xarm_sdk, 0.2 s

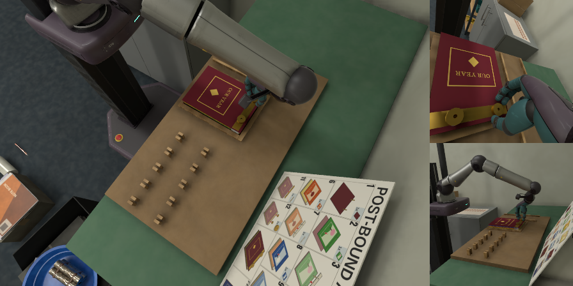R 587 79 67, 1 0 -100, -81 58 -1, 28, tips 15 25 125, 24 68 126, 6 68 125, -10 40 66, -22 39 59. Base. Camera 707 -290 702, -21 27 -94, 84 53 -4
arm.set_servo_cartesian([586.6, 79.2, 66.7, -179.7, 0.1, -125.8])
arm.set_gripper_position(247)
arm.move_thumb(14.7, 25.4, 124.6)
arm.move_index(23.8, 68.5, 125.6)
arm.move_middle(6.4, 68.1, 125.2)
arm.move_ring(-9.6, 40.0, 65.6)
arm.move_little(-21.7, 38.9, 59.2)
base.move(0.0, 0.0, 0.0)

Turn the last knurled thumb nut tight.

arm.set_servo_cartesian([587.2, 78.9, 66.5, -179.7, -0.1, -125.5])
arm.set_gripper_position(240)
arm.move_thumb(14.8, 26.2, 124.3)
arm.move_index(23.7, 68.4, 125.6)
arm.move_middle(6.4, 68.0, 125.2)
arm.move_ring(-9.6, 40.0, 65.7)
arm.move_little(-21.6, 38.9, 59.2)
